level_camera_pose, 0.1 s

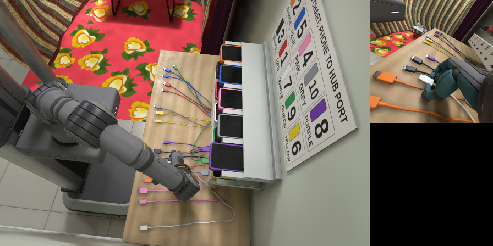R -24 831 263, -33 94 10, 18 -4 98, 10, tips 14 21 90, 15 49 92, 6 37 62. Base. Camera 832, 4 89 46, 100 -4 0
R494708316467594510518496598010t500500500i500500500m500500500 B500500500

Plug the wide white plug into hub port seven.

R493709316467594510519497598008t500500501i501495500m500500499
